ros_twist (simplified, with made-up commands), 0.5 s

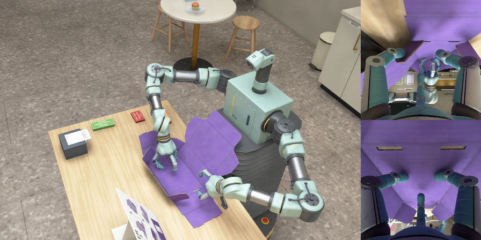R 464 -47 817, -1 35 -94, -86 47 18, 58, tips 0 -36 138, 33 19 139, -32 19 140. L 406 161 876, 0 -71 -71, 86 36 -35, 71, tips 0 43 145, 39 -21 146, -37 -22 146. Base. Camera 1046 907 2127, -41 -62 -67, -85 52 4

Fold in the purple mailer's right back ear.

right_twist: {linear: {x: 0.000, y: 0.000, z: 0.000}, angular: {x: 0.00, y: 0.00, z: 0.00}}
right_gripper: {position: 0.067}
right_thumb: {thumb_x: 0.000, thumb_y: 0.000, thumb_z: 0.000}
right_index: {index_x: 0.000, index_y: 0.002, index_z: 0.000}
right_middle: {middle_x: 0.000, middle_y: 0.000, middle_z: 0.000}
left_twist: {linear: {x: 0.012, y: -0.116, z: 0.016}, angular: {x: 0.00, y: 0.00, z: 0.00}}
left_gripper: {position: 0.070}
left_thumb: {thumb_x: 0.000, thumb_y: 0.000, thumb_z: 0.000}
left_index: {index_x: -0.005, index_y: -0.001, index_z: -0.002}
left_middle: {middle_x: 0.000, middle_y: 0.000, middle_z: 0.000}
cmd_vel: {linear: {x: 0.000, y: 0.000}, angular: {z: 0.000}}
